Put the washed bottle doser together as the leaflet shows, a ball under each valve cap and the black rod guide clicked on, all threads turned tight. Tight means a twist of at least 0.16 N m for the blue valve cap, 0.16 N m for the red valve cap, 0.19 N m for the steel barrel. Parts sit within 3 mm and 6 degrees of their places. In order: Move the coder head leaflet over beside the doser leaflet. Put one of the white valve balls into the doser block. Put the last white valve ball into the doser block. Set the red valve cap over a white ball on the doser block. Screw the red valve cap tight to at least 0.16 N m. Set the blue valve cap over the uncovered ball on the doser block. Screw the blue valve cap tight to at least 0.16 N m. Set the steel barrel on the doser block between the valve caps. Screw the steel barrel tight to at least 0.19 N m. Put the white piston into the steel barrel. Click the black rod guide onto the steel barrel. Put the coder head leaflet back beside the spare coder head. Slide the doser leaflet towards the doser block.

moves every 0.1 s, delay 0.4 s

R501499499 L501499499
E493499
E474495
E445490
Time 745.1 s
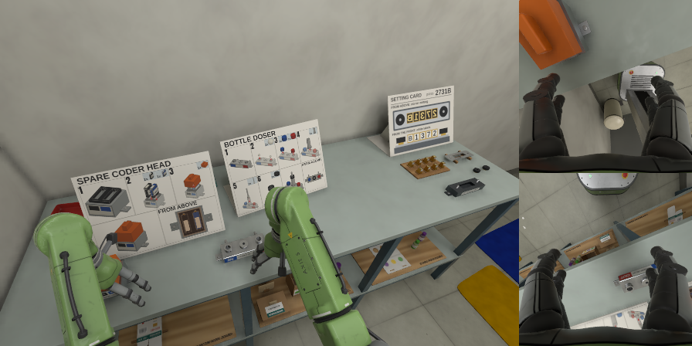C542 R514660334500600500400500508126t518426647i518574647m482574647r482426647e540615263 L408660316500600500600500492126t518574647i518426647m482426647r482574647e446620253 E505541

E414483
E385478
E363474
R501500499 E347471
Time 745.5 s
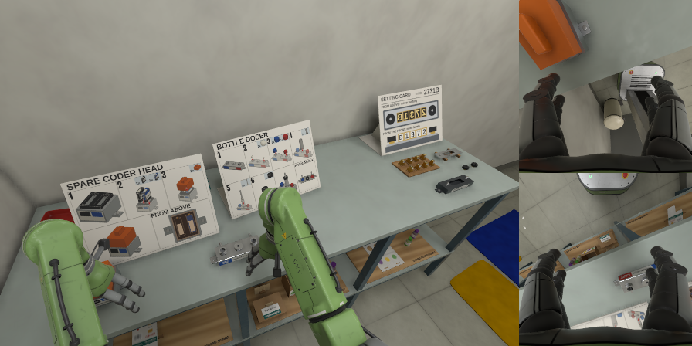C541 R504660334500600500400500499126t518426647i518574647m482574647r482426647e536615266 L400661307500600500600500501126t518574647i518426647m482426647r482574647e444620247 E499540

E340470
E340470
E350471
E368475
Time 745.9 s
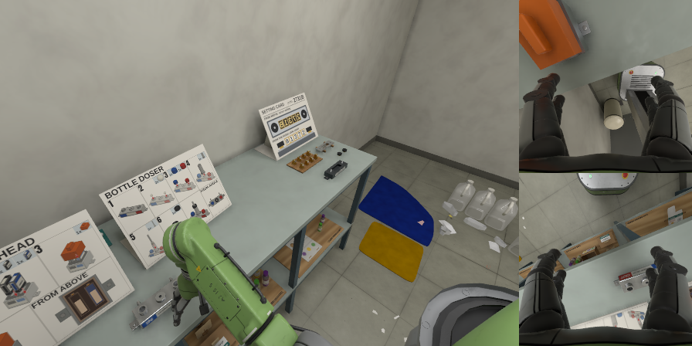C535 R448663320500600500415500447126t518426647i518574647m482574647r482426647e511618279 L373663243500600500585500553126t518574647i518426647m482426647r482574647e442623215 E468534

E393479
E424485
E456492
hold
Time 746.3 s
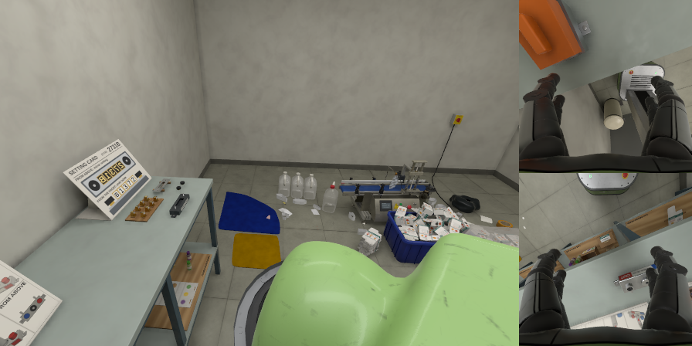C528 R401666268500600500467500406126t518426647i518574647m482574647r482426647e476621274 L391666161500600500534500594126t518574647i518426647m482426647r482574647e462626181 E430527

hold
hold
hold
hold
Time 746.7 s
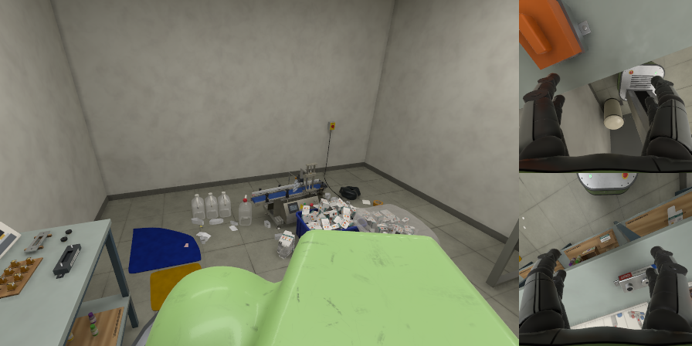C525 R394667241500600500491500400126t518426647i518574647m482574647r482426647e465622267 L411667135500600500509500600126t518574647i518426647m482426647r482574647e474627173 E415524

hold
hold
Le499504499
hold
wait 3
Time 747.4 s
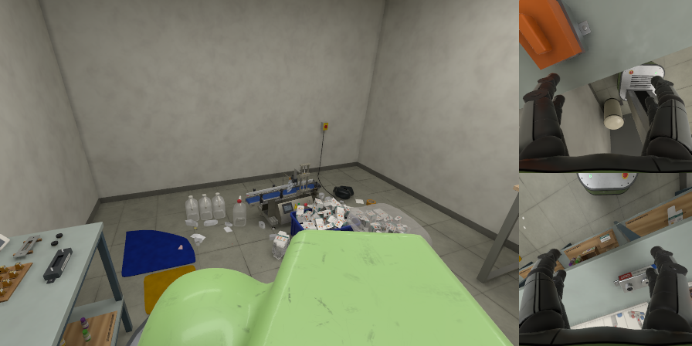C525 R394667240500600500493500400126t518426647i518574647m482574647r482426647e464622266 L412667134500600500507500600126t518574647i518426647m482426647r482574647e475627172 E414524

B500500499
B501499496
B502497491
B503496485
B505494480
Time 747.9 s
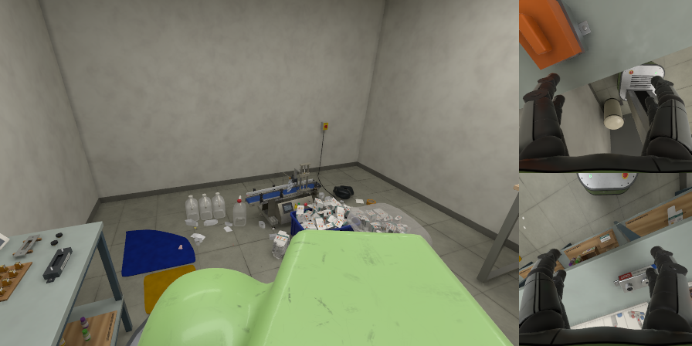C525 R394666240500600500493500400126t518426647i518574647m482574647r482426647e464621266 L412666134500600500507500600126t518574647i518426647m482426647r482574647e475627172 E414524

B506492474
B507491469
B508490464
B509488459
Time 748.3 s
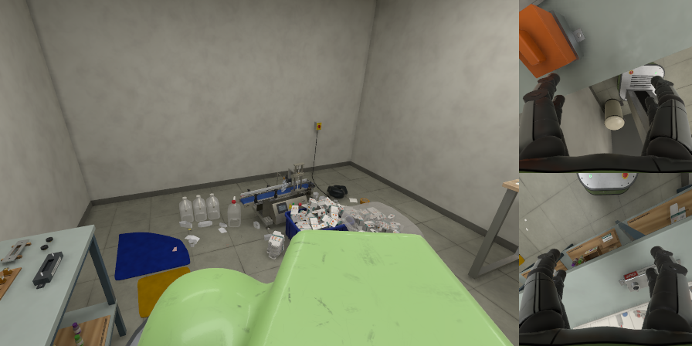C525 R393666240500600500493500400126t518426647i518574647m482574647r482426647e463621266 L412667134500600500507500600126t518574647i518426647m482426647r482574647e475627172 E414524

B510486453
B511485449
B512484446
L501499501 B513483441
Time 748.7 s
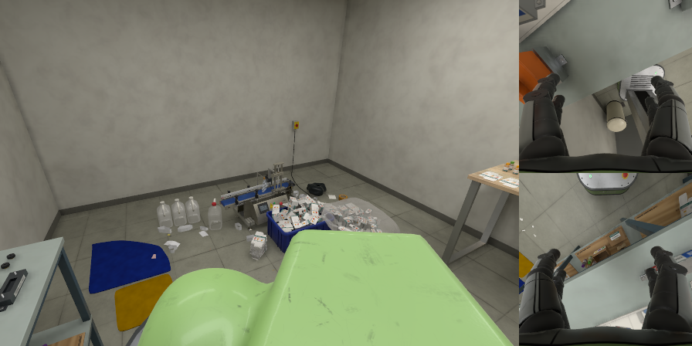C525 R393666240500600500493500400126t518426647i518574647m482574647r482426647e464621265 L412666134500600500507500600126t518574647i518426647m482426647r482574647e476627171 E414524

B513482437
B514481433
B515479430
B516478427
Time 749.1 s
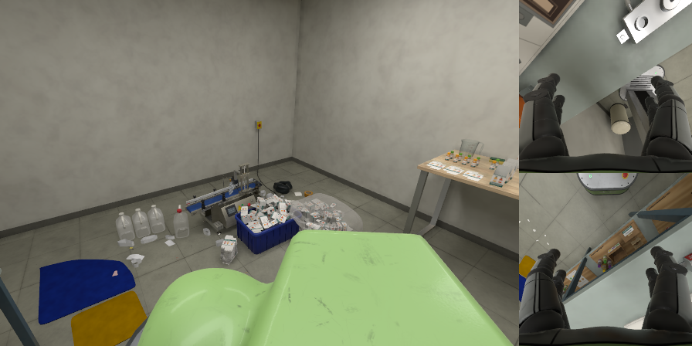C525 R393666240500600500493500400126t518426647i518574647m482574647r482426647e464621264 L412666134500600500507500600126t518574647i518426647m482426647r482574647e477627171 E414524

B516477424
B516477422
B517476420
B517476418
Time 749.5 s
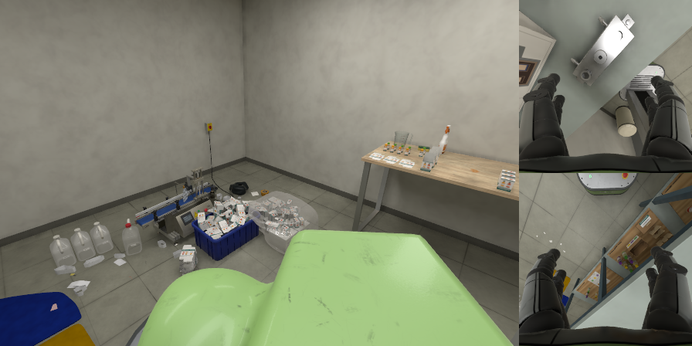C525 R394666240500600500493500400126t518426647i518574647m482574647r482426647e464621267 L412667134500600500507500600126t518574647i518426647m482426647r482574647e475627173 E414524

B517476417
B517475415
B518474415
B518474415
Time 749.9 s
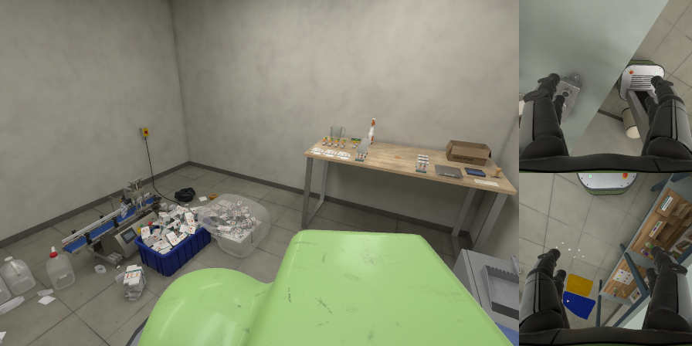C525 R394666240500600500493500400126t518426647i518574647m482574647r482426647e464621264 L412667134500600500507500600126t518574647i518426647m482426647r482574647e478627170 E414524

B518475415
B517475415
B517475415
B517475417
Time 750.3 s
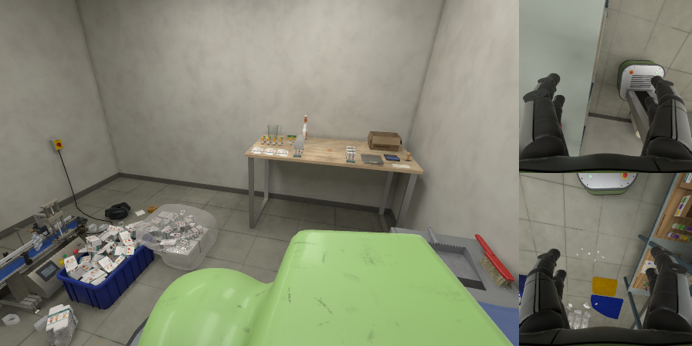C525 R394666240500600500493500400126t518426647i518574647m482574647r482426647e464621266 L412667134500600500507500600126t518574647i518426647m482426647r482574647e475627172 E414524

B517476418
B517476420
B517477422
B516478425
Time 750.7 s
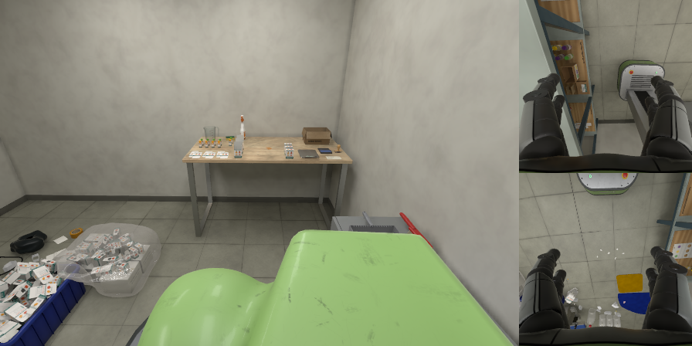C525 R394666240500600500493500400126t518426647i518574647m482574647r482426647e464621266 L412667134500600500507500600126t518574647i518426647m482426647r482574647e475627172 E414524

B515479427
B515480431
B514481435
B513481437
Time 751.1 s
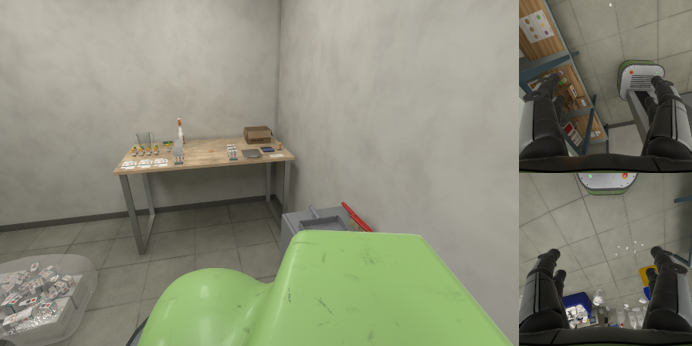C525 R394666240500600500493500400126t518426647i518574647m482574647r482426647e464621264 L412666134500600500507500600126t518574647i518426647m482426647r482574647e478627170 E414524

B512483442
B512484446
B511486450
B510487455
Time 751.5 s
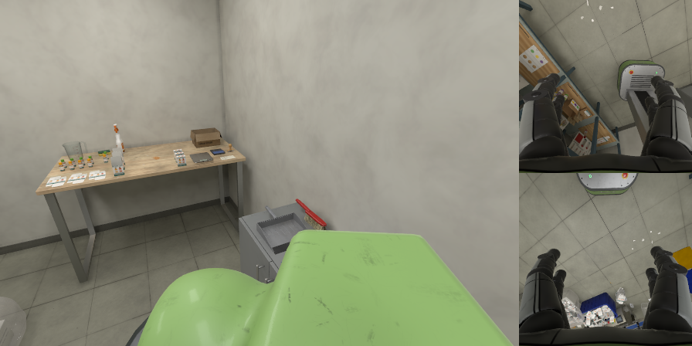C525 R394666240500600500493500400126t518426647i518574647m482574647r482426647e464621266 L412666134500600500507500600126t518574647i518426647m482426647r482574647e475627172 E414524

B509488460
B508490465
B506492470
B505493475
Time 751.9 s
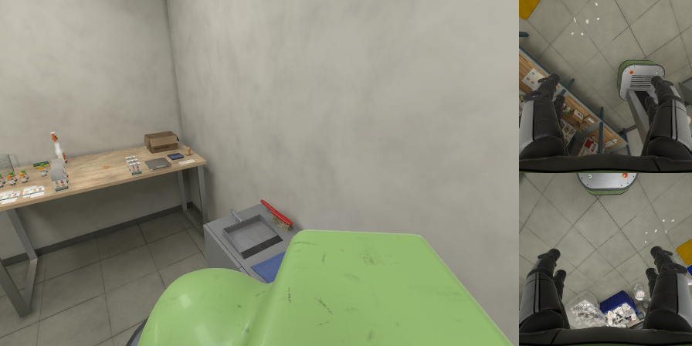C525 R394666239500600500493500400126t518426647i518574647m482574647r482426647e464621264 L412666133500600500507500600126t518574647i518426647m482426647r482574647e477627170 E414524

B504494481
B503496486
B502498492
hold
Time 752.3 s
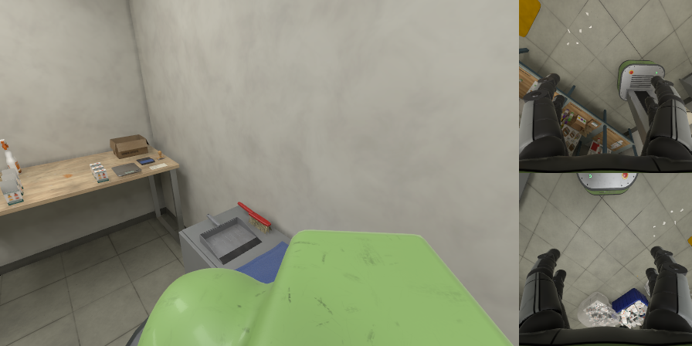C525 R394666239500600500493500400126t518426647i518574647m482574647r482426647e464621265 L412666133500600500507500600126t518574647i518426647m482426647r482574647e476627171 E414524

hold
hold
hold
hold
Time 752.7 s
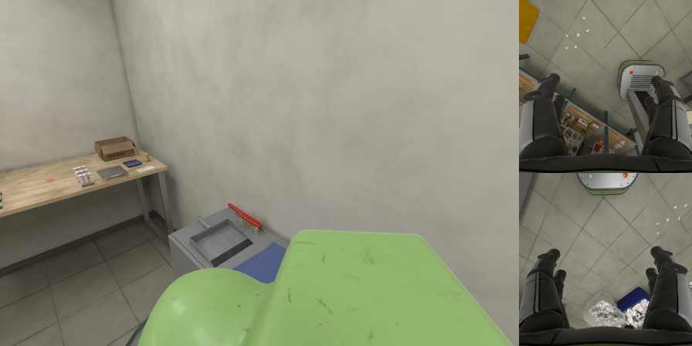C525 R394666239500600500493500400126t518426647i518574647m482574647r482426647e464621266 L412666133500600500507500600126t518574647i518426647m482426647r482574647e475627172 E414524

hold
E502500
E516502
E540505
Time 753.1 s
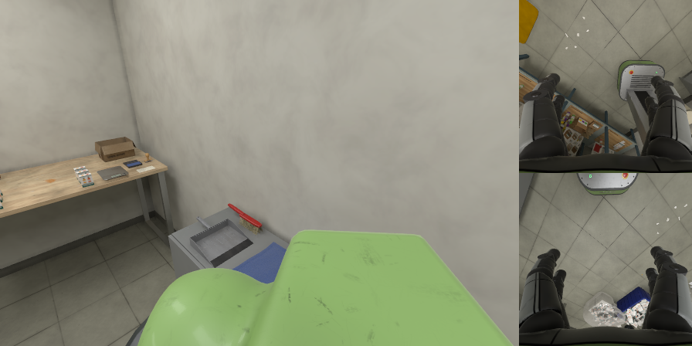C525 R393666240500600500493500400126t518426647i518574647m482574647r482426647e464621266 L412666134500600500507500600126t518574647i518426647m482426647r482574647e475627172 E414524

E570509
E600513
E626517
E645519
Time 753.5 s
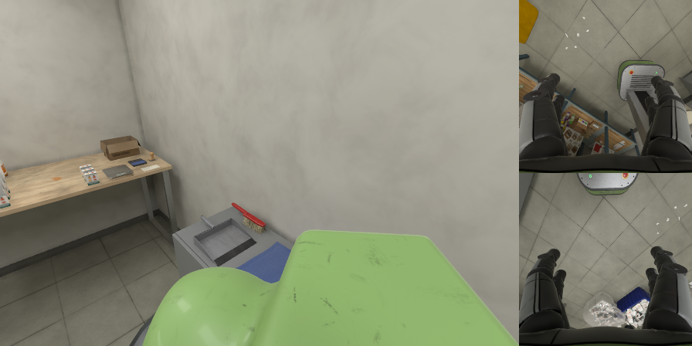C525 R394666243500600500489500401126t518426647i518574647m482574647r482426647e465621267 L409666137500600500511500599126t518574647i518426647m482426647r482574647e473627173 E416524

E657521
E660521
E654521
E641519
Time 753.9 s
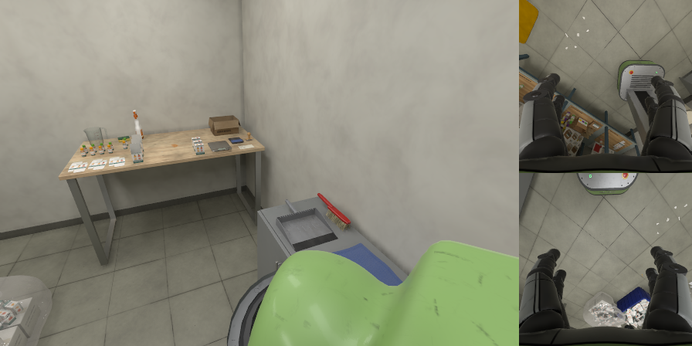C528 R411665286500600500448500414126t518426647i518574647m482574647r482426647e486620278 L380665184500600500552500586126t518574647i518426647m482426647r482574647e453626189 E441528

E619516
E592512
E559508
hold
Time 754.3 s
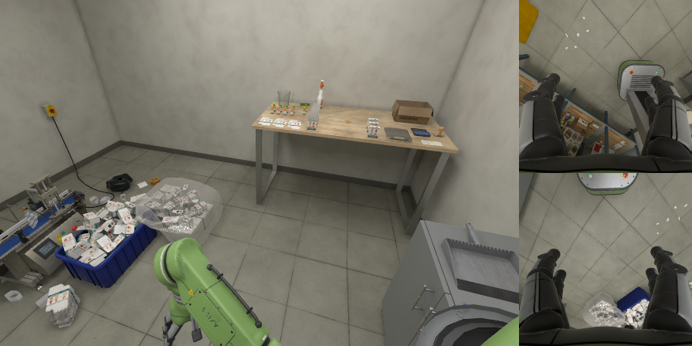C534 R469663329500600500406500466126t518426647i518574647m482574647r482426647e522618275 L380663270500600500594500533126t518574647i518426647m482426647r482574647e440624228 E480533

hold
hold
hold
hold
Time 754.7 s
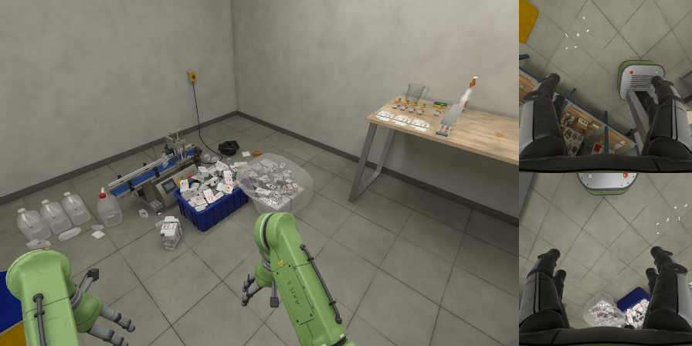C537 R512661333500600500400500506126t518426647i518574647m482574647r482426647e539616263 L406662313500600500600500494126t518574647i518426647m482426647r482574647e445622251 E503536

hold
R503499498 L502498500t500499500i500501500m500501500r500499500
R518498495500503500500e506504495 L507494508502503497500t500494500i500506500m500506500r500494500
R535498492500506500500e512507489 L513490517504507494500t500488500i500512500m500512500r500488500
R547498490500507500500e515508486 L518485525505511491500t500489500i500511500m500511500r500489500e492492517
R552497489500508500500e515508486 L522481531506513489500t500491500i500511500m500511500r500489500e490489521
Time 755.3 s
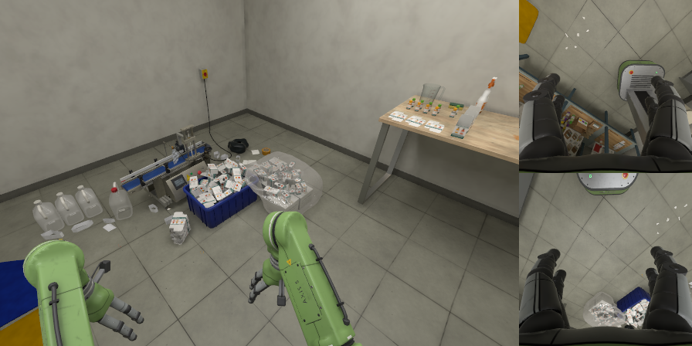C537 R513661333500600500400500507126t518426647i518574647m482574647r482426647e540616263 L407661314500600500600500493126t518574647i518426647m482426647r482574647e446622252 E504536

R554497489500509500500e514505486 L524480534506513488500t500494500i500511500m500511500r500489500e489489523
R554496489499508499500e512503488 L524480534507513488500t500495500i500511500m500511500r500489500e489489524
R554496488499508499500e511503491 L523481534507513488500t500495500i500511500m500511500r500489500e490489524
R553497488499509499500e510499492 L523481534507513488500t500493500i500511500m500511500r500489500e494495514
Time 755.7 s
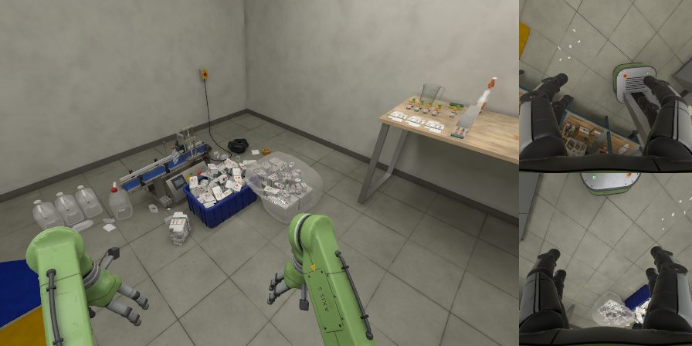C537 R531660329499600501401499517126t518426647i518574647m482574647r482426647e546620256 L415655325513599505597488478104t518560647i518440647m482440647r482560647e442618258 E504536

R553497488499509499500e509498494 L524480534507513488500t500492500i500511500m500511500r500489500e495498512
R554497488500508499500e509500497 L524480535507513487500t500492500i500511500m500511500r500489500
R554497488500508499500 L523480535506514487500t500491500i500512500m500512500r500488500
R554497489499509499500 L523480535507514488500t500491500i500505500m500505500r500495500
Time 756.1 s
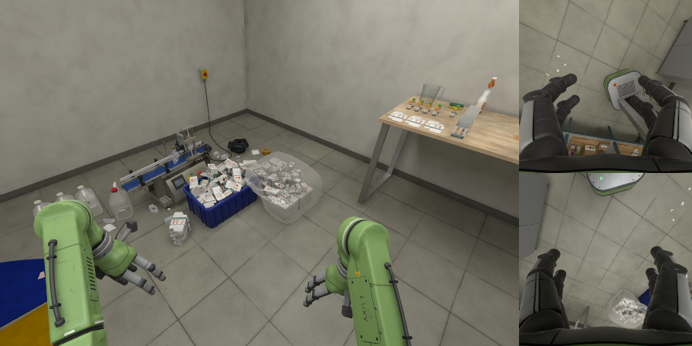C537 R552659325499600501404499528126t518426647i518574647m482574647r482426647e550622252 L424649339529595509589476460086t518554647i518452647m482452647r482548647e439615266 E504536

R554498489499509499500 L523481535508513488500t500491500i500505500m500505500r500495500
R554498488500508499500 L523481535507512488500t500489500i500504500m500504500r500496500
R555498488500508499500 L524481534507512488500t500496499i500509498m500509498r500491498
R554499488500509499500 L524481534508513488500t500486496i500524493m500524493r500476493e495483535
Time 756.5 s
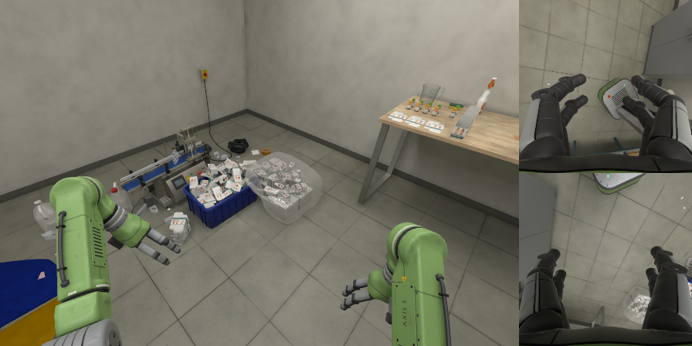C537 R575658320499600501408499540126t518426647i518574647m482574647r482426647e554621250 L435640354549587509573466441061t518543647i518466647m482466647r482534647e435609279 E504536

R554501488500509499500 L522482533508512488500t500497500i500503500m500503500r500497500
R553503488499508499500 L520484530506510489500i500492502m500492502r500508502
R546507489500507499500e520499509 L515488521505507493500
R537510491500507499500 L509492511504504496500
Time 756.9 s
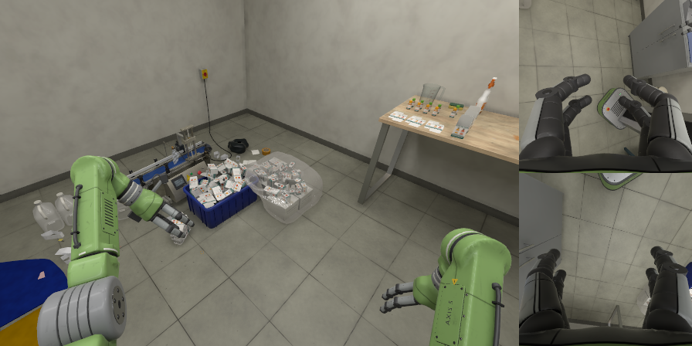C537 R601658315499600501415499553126t518426647i518574647m482574647r482426647e562620253 L447631372567574505549460423037t518530646i518478645m482478645r482522645e431600297 E504536

R521507494 L503496503i500498500m500498500r500502500
R507501497
L499500498
hold
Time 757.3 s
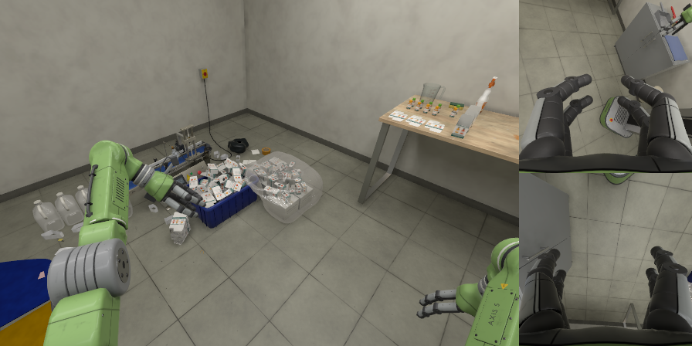C537 R620660311499600500422499562126t518426647i518574647m482574647r482426647e570619256 L454625381575566500535461415043t518530647i518471647m482471647r482529647e430594307 E504536

hold
hold
R501498499 L500497499
R500491499e500492501 L500490498e500491502
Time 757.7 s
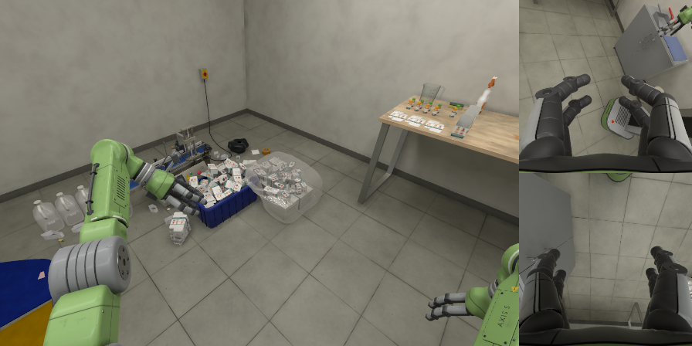C537 R622661310500600500422500563126t518426647i518574647m482574647r482426647e571619257 L454625382576565501535461415044t518530647i518470646m482470646r482530646e430594308 E504536

R500482499e500483501 L500482498e500482502
R500476499e500477501 L500476498e500477502
R500474498e500476501 L500474498e500476502
R499475498e500477501 L500475498e500476502
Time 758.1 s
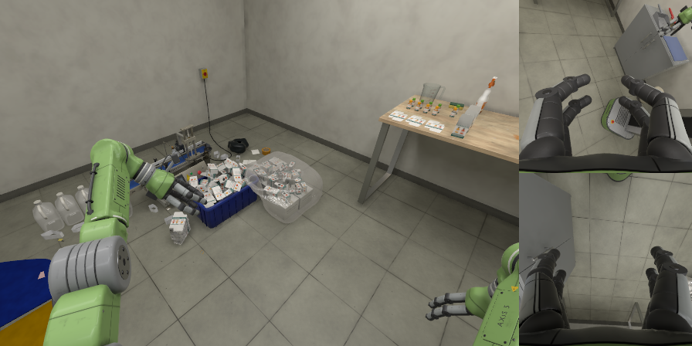C537 R622660310500600500422500563126t518426647i518574647m482574647r482426647e571619257 L454625382576565501535461415044t518530647i518470646m482470646r482530646e430594307 E504536

R500480499e500480501 L500480499e500479502
R500488500e500486501 L500488499e500486502
hold
hold
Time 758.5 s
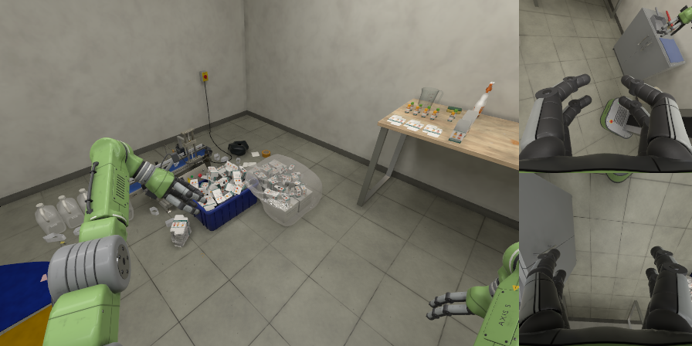C537 R622660310500600500422500563126t518426647i518574647m482574647r482426647e571619257 L454624382576565501535461415044t518530647i518470646m482470646r482530646e430593308 E504536

hold
hold
R500499498
B500500501
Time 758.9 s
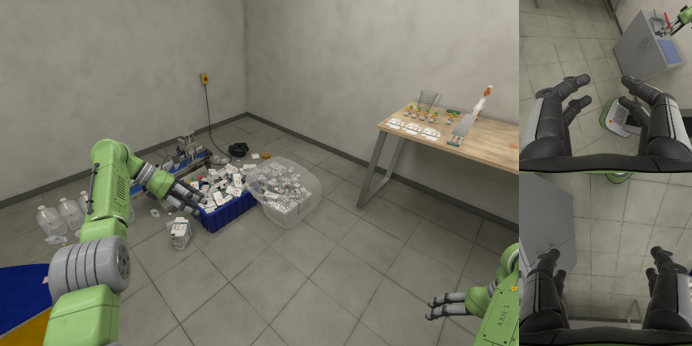C537 R622661311500600500422500563126t518426647i518574647m482574647r482426647e571619257 L454625382576565501535461415044t518530647i518470646m482470646r482530646e430594308 E504536

B498502505
B496504510
B493505516
B491507521
B488509527
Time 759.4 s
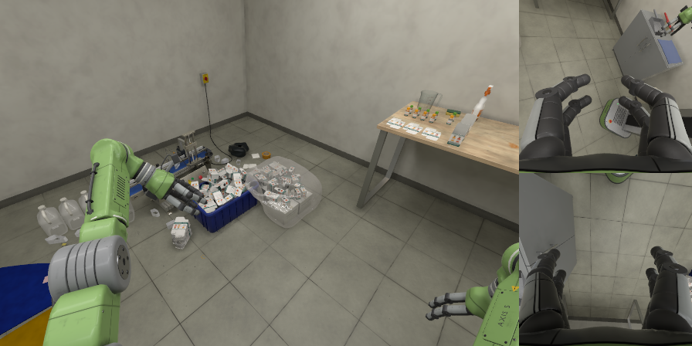C537 R622660310500600500422500563126t518426647i518574647m482574647r482426647e571619257 L454625382576565501535461415044t518530647i518470646m482470646r482530646e430594308 E504536

B486511532
B484513538
B482515543
B480516548
